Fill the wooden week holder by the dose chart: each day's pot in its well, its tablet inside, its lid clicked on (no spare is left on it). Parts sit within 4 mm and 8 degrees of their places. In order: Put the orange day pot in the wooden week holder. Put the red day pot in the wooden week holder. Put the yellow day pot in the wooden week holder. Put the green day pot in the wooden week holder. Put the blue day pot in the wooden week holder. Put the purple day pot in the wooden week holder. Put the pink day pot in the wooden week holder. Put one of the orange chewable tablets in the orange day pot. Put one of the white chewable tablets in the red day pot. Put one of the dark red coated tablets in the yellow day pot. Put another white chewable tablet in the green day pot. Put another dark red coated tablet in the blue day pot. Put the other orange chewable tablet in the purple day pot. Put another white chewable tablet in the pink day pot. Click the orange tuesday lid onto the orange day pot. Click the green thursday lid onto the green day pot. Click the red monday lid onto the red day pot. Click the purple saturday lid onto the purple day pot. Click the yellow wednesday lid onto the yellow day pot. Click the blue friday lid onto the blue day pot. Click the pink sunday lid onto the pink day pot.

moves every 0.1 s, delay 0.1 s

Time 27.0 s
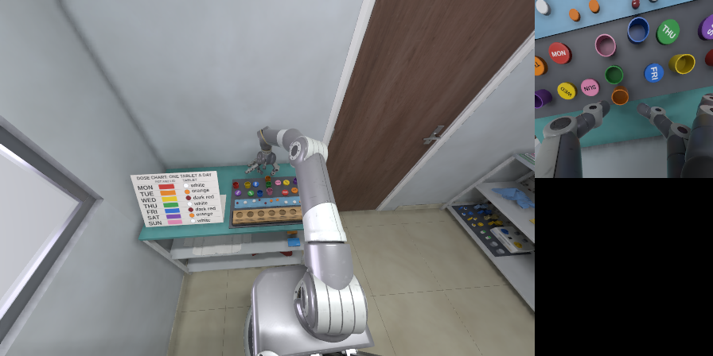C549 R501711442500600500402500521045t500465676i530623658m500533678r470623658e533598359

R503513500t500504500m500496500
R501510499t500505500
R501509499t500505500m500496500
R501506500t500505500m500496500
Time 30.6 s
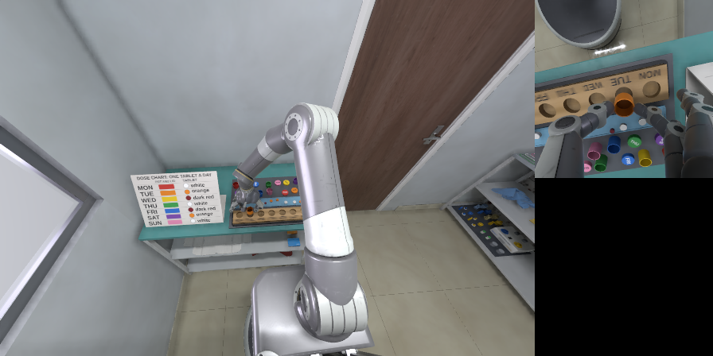C549 R477709376500600500402500521031t500472675i530595676m500526678r470595676e525561340

R499510498
R500509499
R501508500
R500507501
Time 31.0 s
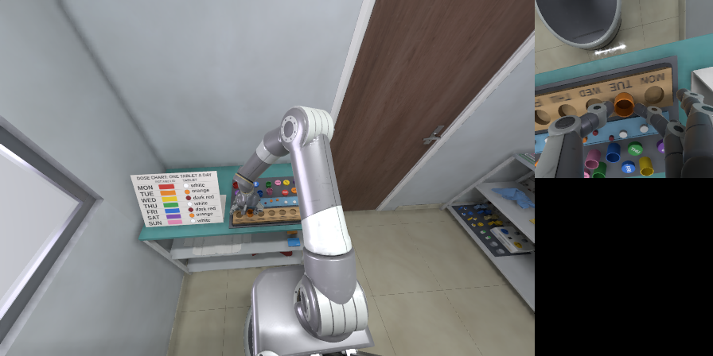C549 R477714375500600500402500521031t500472675i530595676m500526678r470595676e523563341

R500505500t500504499m500493498
R500503499t500501500m500498500
Rt500499500m500501500
R500501500t500498500m500502500
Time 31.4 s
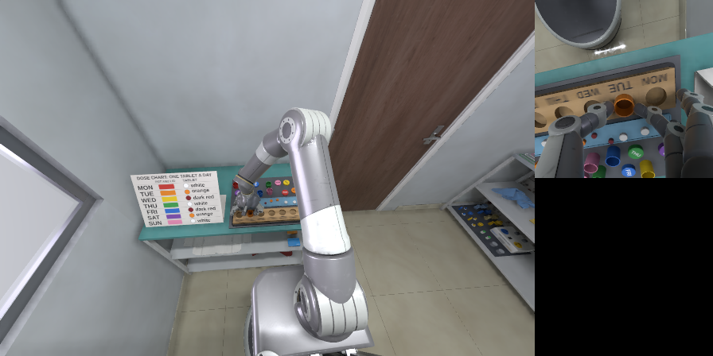C549 R477716375500600500402500521032t500472676i530595676m500527678r470595676e522565342

Rt500496500m500503500
R500500500t500495500m500504500
Ri500504498r500504498
Rt500497500i500515492r500515492
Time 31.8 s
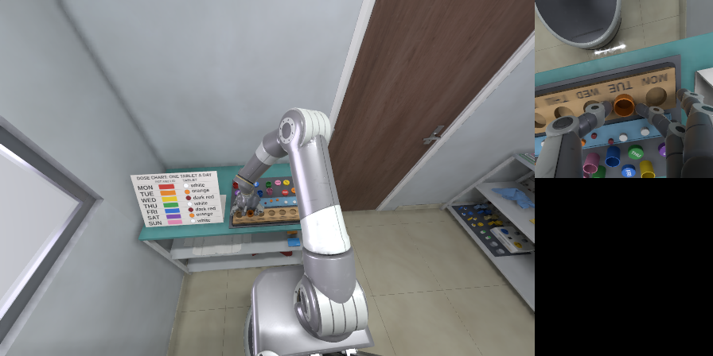C549 R477716375500600500402500521040t500467676i530595676m500531678r470595676e522565343

R500498500i500520488r500517491
R500495500i500519488m500501500r500516490
R500493503t500499500i500516489r500515490
R500493509500502500500r500513491
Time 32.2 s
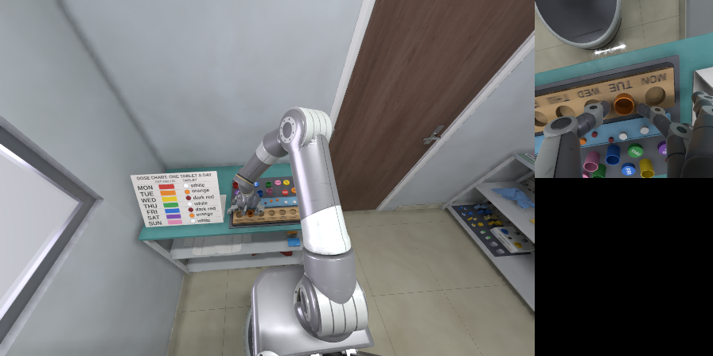C549 R477715375500600500402500521043t500466676i530616664m500532678r470612666e522564342

R499494517500504500500i500506495r500509493
R497497525500507500500
R494500532500509500500i500502498r500503497
R491501536500510500500i500503497e498519512
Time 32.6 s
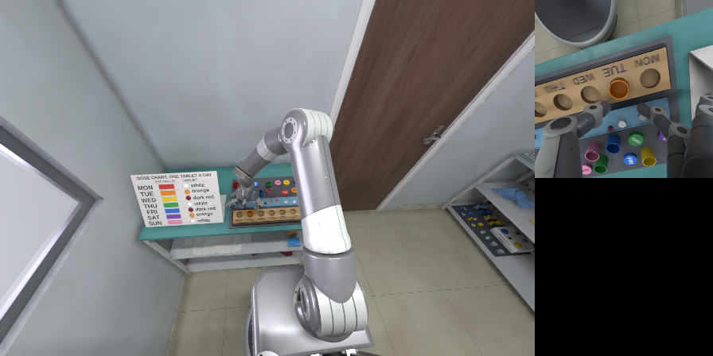C549 R476713384500600500404500529044t500465676i530622660m500533678r470622659e524565343

R488500538500511500500e496521512
R486500539500511500500i500504496e491522511
R483500539501510500500e487523511
R479500538501510500500
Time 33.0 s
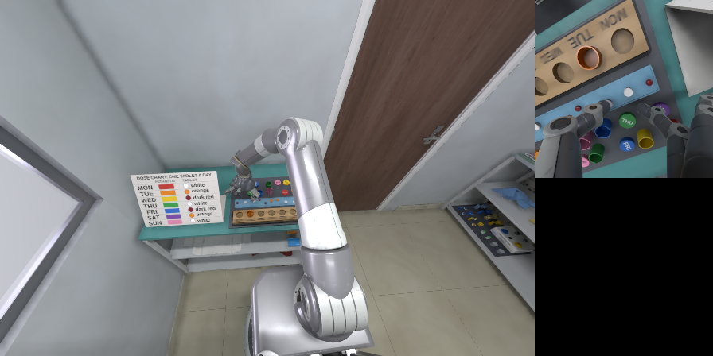C549 R471713401500600499411500545044t500465676i530622660m500533678r470622659e521575349

R477500537501511500500
R474500537501511500500
R472499536501510500500
R473500532501508500500
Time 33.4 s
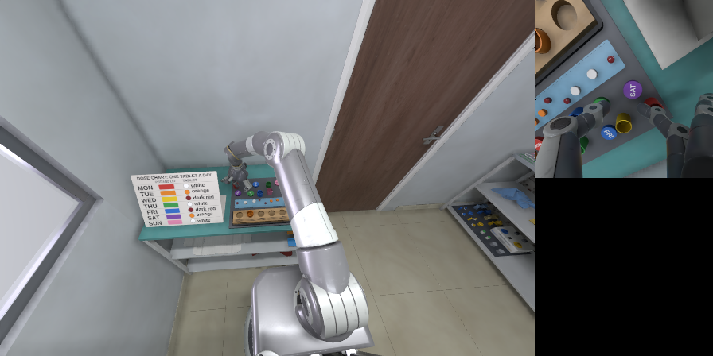C549 R460713418500600499419501559044t500465676i530622659m500533678r470622659e513588353

R477500526501507500500
R484500518501505501500
R491500510501503501500
R497500504
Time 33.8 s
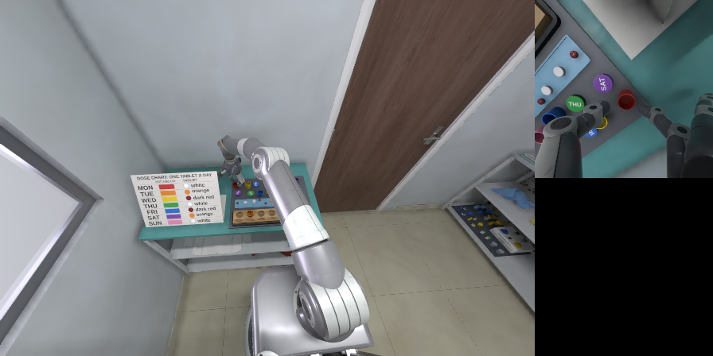C549 R452713428500600499425501566044t500465676i530622659m500533678r470622659e503603354

hold
hold
hold
hold
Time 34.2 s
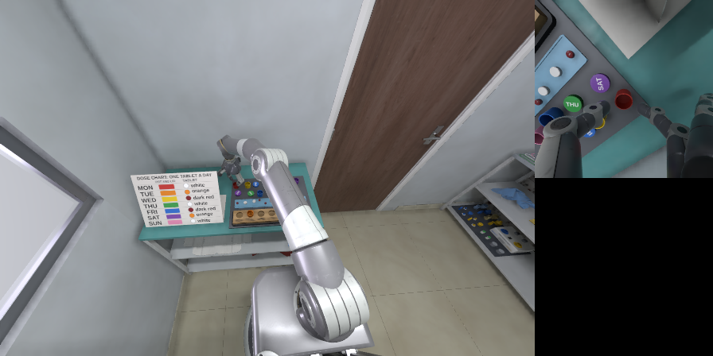C549 R451713429500600500426500567044t500465676i530622659m500533678r470622659e502604354

R500507500
R500513500t500504500i500503497m500496500r500503498
R500515500t500505500m500495500
R500511500m500495500
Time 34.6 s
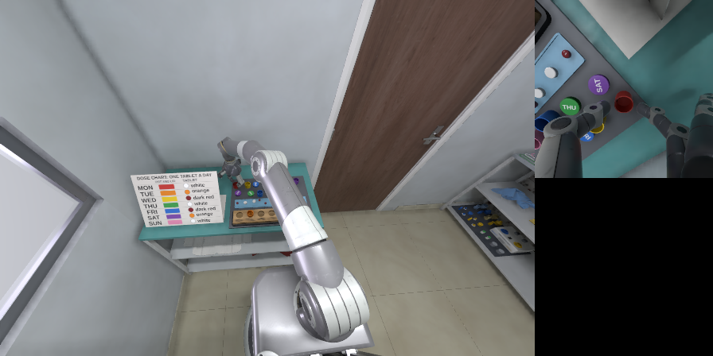C549 R451717429500600500426500567041t500466676i530622660m500531678r470623658e502606354

R500507499t500505500m500495500
Rt500501500m500499500
R500500501t500504499i500502498m500494498r500497502
Rt500505498i500497502m500491497r500493506
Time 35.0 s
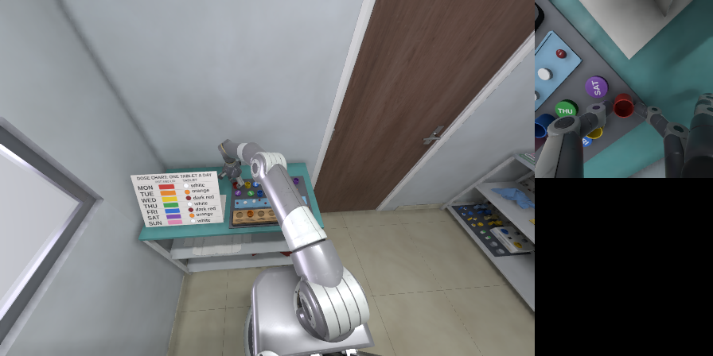C549 R451719428500600500426500567034t500470676i530621660m500527678r470624657e501609354

R500501500i500493505r500492506
Rt500506499i500493506r500492506
R500499499t500505499i500496503r500492506
R500495499i500498501r500492505
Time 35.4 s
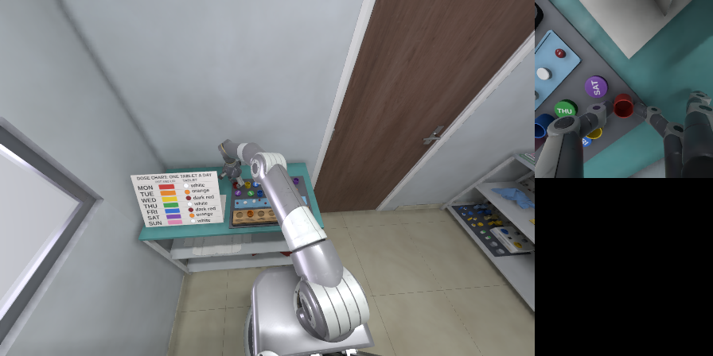C549 R451720429500600500426500567031t500471675i530611668m500526677r470615664e501609354

R502489499r500492505
R509481493500501500500i500497502r500492505
R517476485500503500500i500494503r500492504
R525479476500504500500r500493504
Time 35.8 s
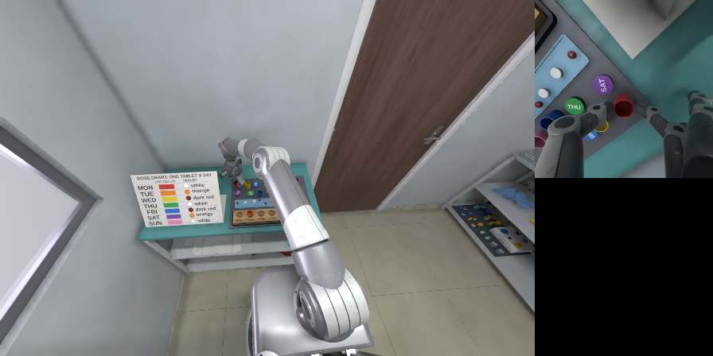C549 R454714426500600500427500568031t500471675i530608670m500526677r470606670e504602354

R530486468500505500500i500496502r500493504e527454493
R529493462499506500500i500494503e525458490
R526497458499507499500i500494503r500495503e519463488
R519500455499508499500e512468486
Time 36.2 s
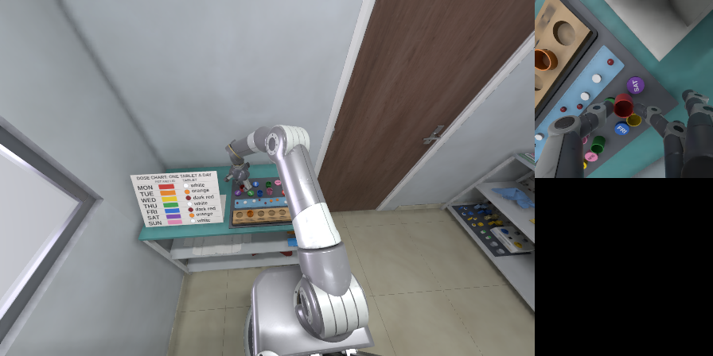C549 R465708411500600501433499574031t500471675i530601674m500526677r470598674e514581350

R512500454499508500500i500496502r500497502e505472485
R504500454499507500500
R497500454499507500500
R490500456499507499500
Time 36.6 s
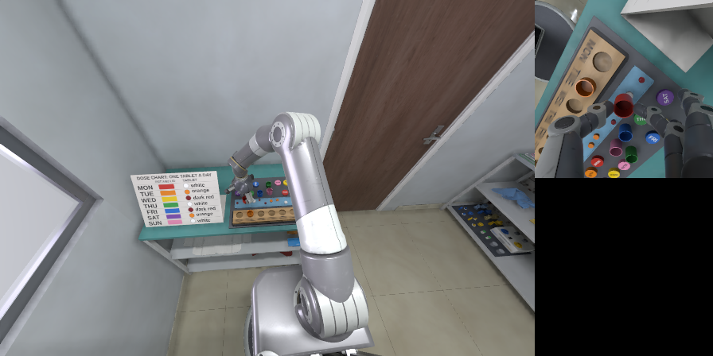C549 R469708391500600501442499581031t500471675i530596676m500526677r470595676e517567343

R486500462499506499500
R487500472499504500500
R491500483499502500500
R495500492
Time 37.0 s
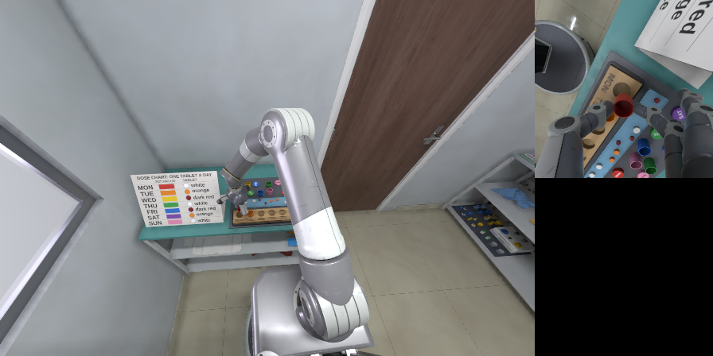C549 R464708376500600501449500586031t500471675i530596676m500526677r470595677e511561337

hold
hold
hold
hold
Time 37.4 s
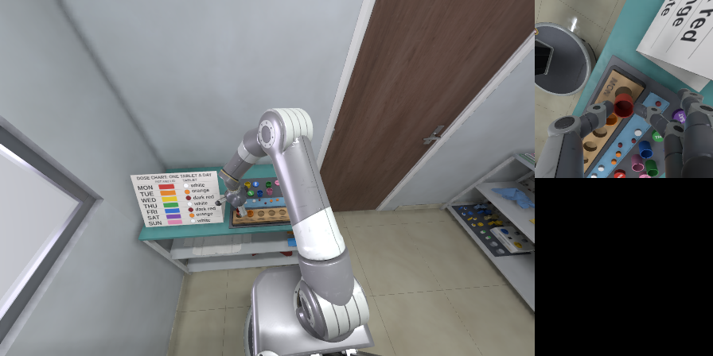C549 R463708375500600500449500586031t500471675i530596676m500526677r470595677e510561336

R498505499
R497510497
R498512498
R499510499
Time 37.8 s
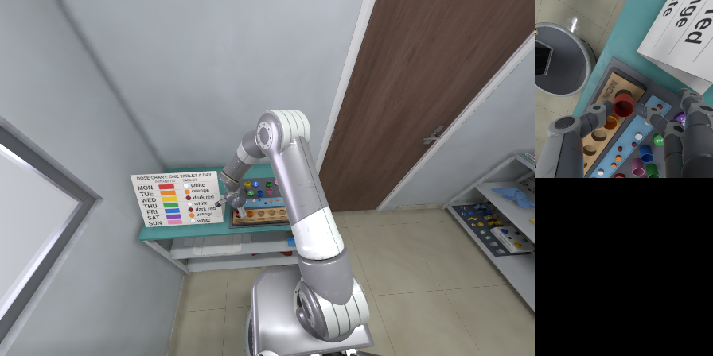C549 R462711374500600500449500586031t500471675i530596676m500526677r470595677e509562337

R499509500
R500508500
R501507500
R501505500t500504499i500499500m500494499
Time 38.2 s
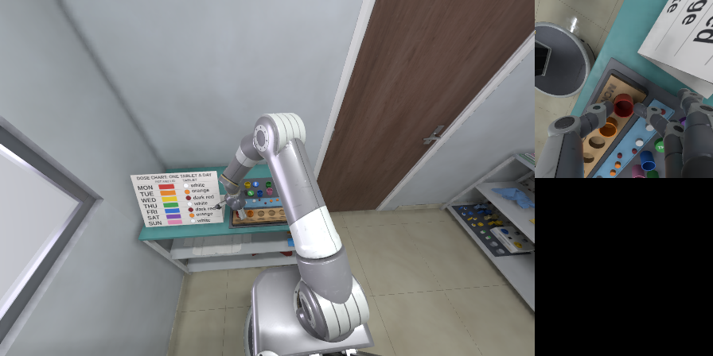C549 R462715374500600500449500586031t500471675i530596676m500526677r470595677e507565339

R500503500t500501500m500498500
Rt500499500i500501500m500501500
Rt500498500i500501500m500502500
Rt500496500m500503500
Rt500496500m500504500
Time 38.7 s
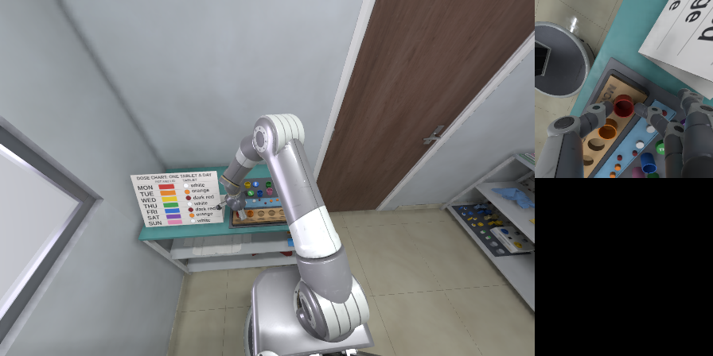C549 R462716374500600500449500586035t500470676i530596676m500528678r470595677e507566339

Ri500505497r500505497
Rt500497500i500515491m500503500r500517491
Ri500520487m500502500r500522486
R500495500i500518488r500521486
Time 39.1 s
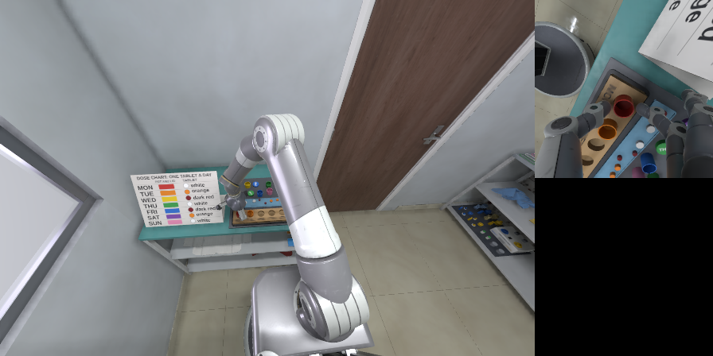C549 R462716374500600500449500586042t500466676i530605671m500532678r470605671e507566339

R500491500i500513491m500501500
R501487503i500509493r500509493
R502488509500501500500i500506495
R503493521
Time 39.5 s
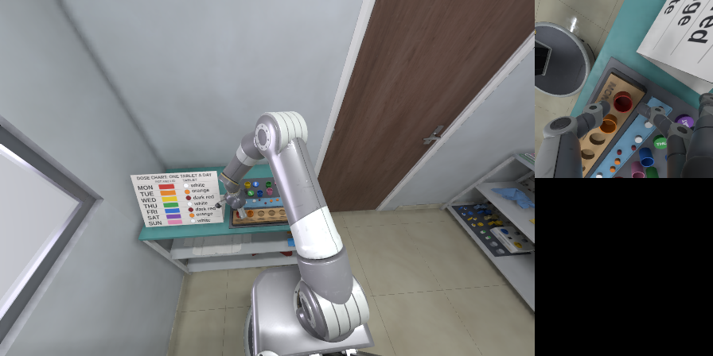C549 R462712375500600500449500586044t500465676i530621660m500533678r470623659e508564338

R504498532
R505500543r500501499
R507500549i500501499
R507500551
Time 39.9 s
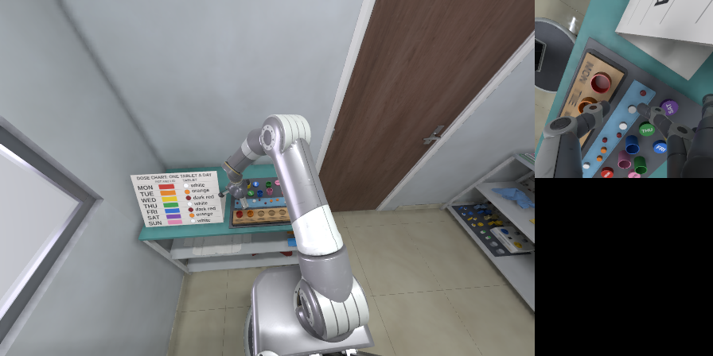C549 R464711391500600500449500586044t500465676i530624658m500533678r470624658e511568342

R507500551
R507500551r500502498e506529517
R507501550e504531516
R506503545e500531513
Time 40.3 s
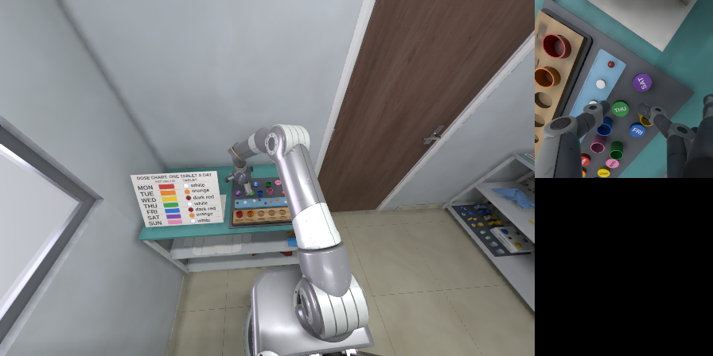C549 R468711414500600499449501586044t500465676i530624657m500533678r470623659e514580350

R505504537e498528510
R503504525e498522507
R502503514
R501502506
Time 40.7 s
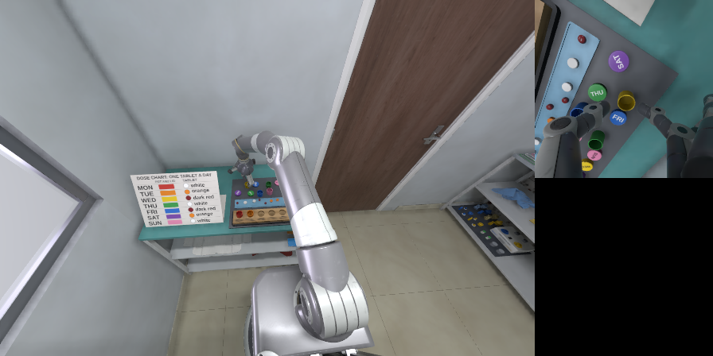C549 R470712428500600499449501586044t500465676i530625657m500533678r470623659e514593355

hold
hold
hold
hold
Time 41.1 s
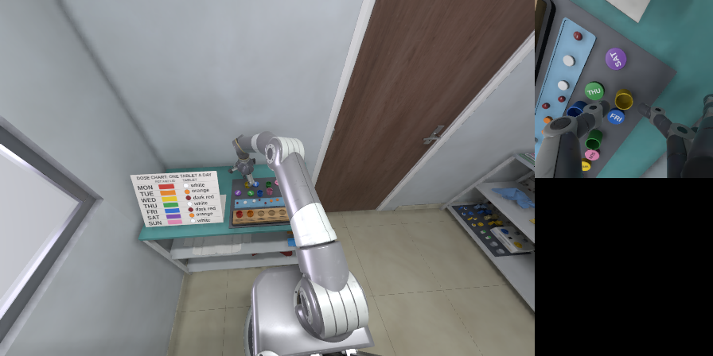C549 R470713429500600500449500586044t500465676i530625657m500533678r470623659e514594355

R500507500
R499513500t500504500m500496500r500502498
R499515500t500505500m500495500
R500512500
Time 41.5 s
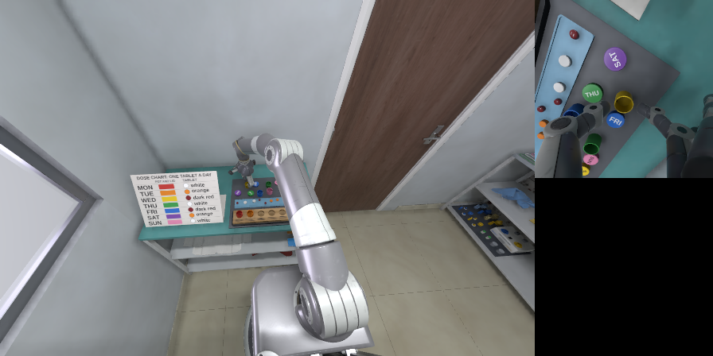C549 R470716429500600500449500586041t500466676i530625657m500531678r470622659e513596355

R500506500t500505500m500495500
R500503500t500501500m500499500
Rt500503499i500498502m500495499r500502498
Rt500505498i500494505m500491497r500498502
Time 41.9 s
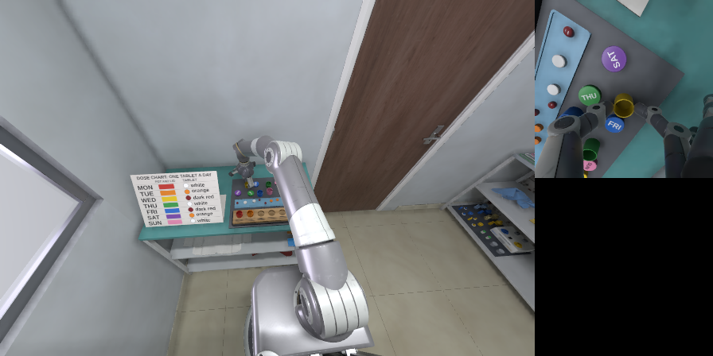C549 R470719429500600500449500586034t500470676i530625657m500527678r470622660e513599356

Ri500493506r500493505
Rt500505499i500492506m500492498r500491507
R500498499i500492506r500492506
R500494499i500492506r500496503
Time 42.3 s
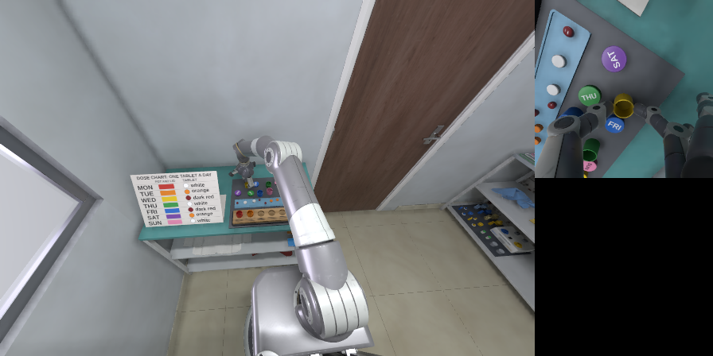C549 R470719429500600500449500586031t500471675i530617663m500526677r470611668e513599356

R501489498i500492505
R504482492i500492505
R507476485i500492505
R512479474i500492505r500499500
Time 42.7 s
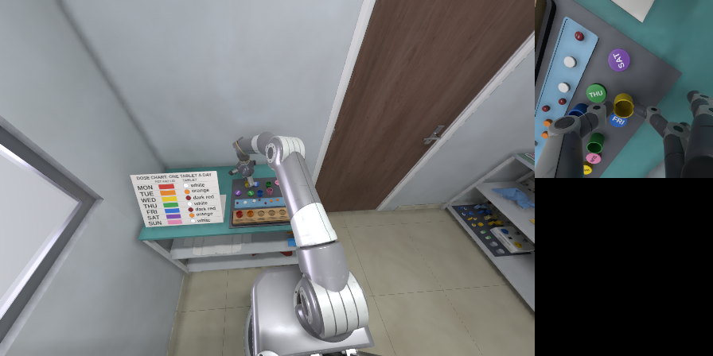C549 R471713426500600500449500586031t500471675i530607670m500526678r470609670e514593355

R516486465i500492505
R519493460i500492504
R520498457r500495503
R521500455r500493504
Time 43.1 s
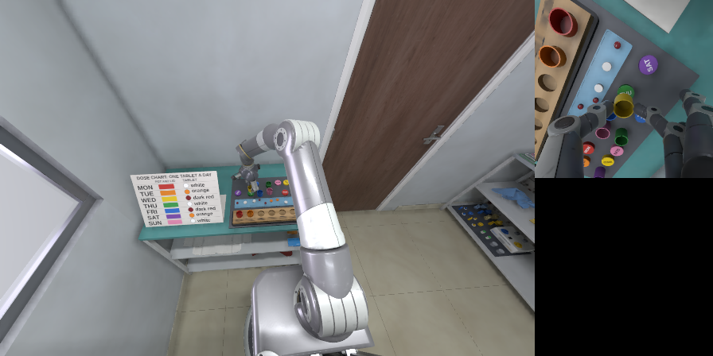C549 R478708410500600501449499586031t500471675i530598675m500526678r470607670e520576349

R521500456
R520500456
R520500456i500499500r500497501e511478486
R518500460
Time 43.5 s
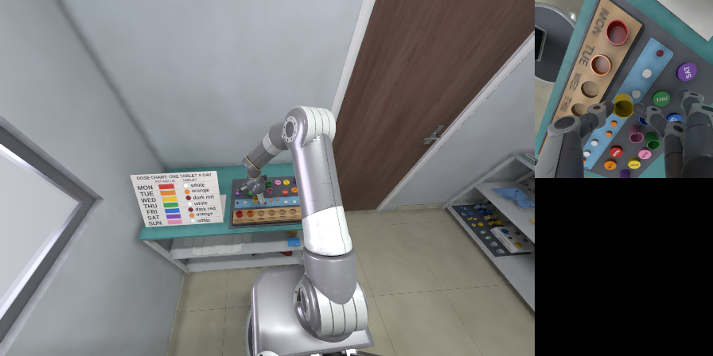C549 R487708390500600501449499586031t500471675i530596676m500526678r470601674e524563342

R516500467r500497501
R511500477r500497501
R506500486
R503500493
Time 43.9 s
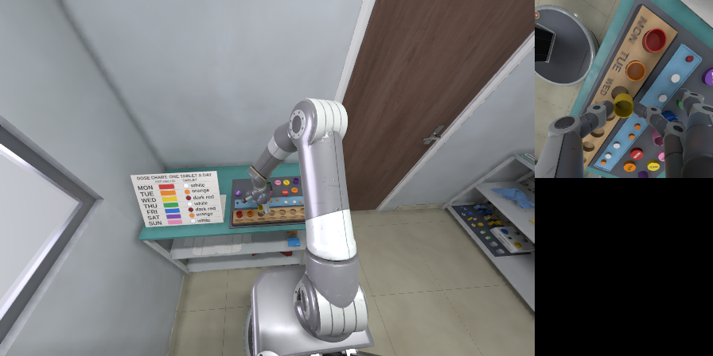C549 R492708377500600501449499586031t500471675i530595676m500526678r470596676e527556336

hold
hold
hold
hold
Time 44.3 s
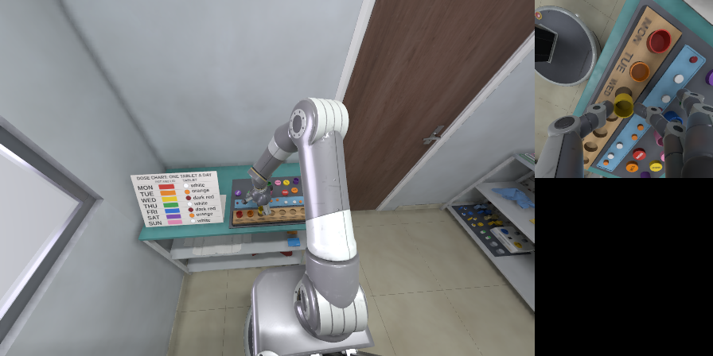C549 R493708376500600500449500586031t500471675i530595676m500526678r470596676e527555336

R499506499
R497511498
R497512498
R499510499
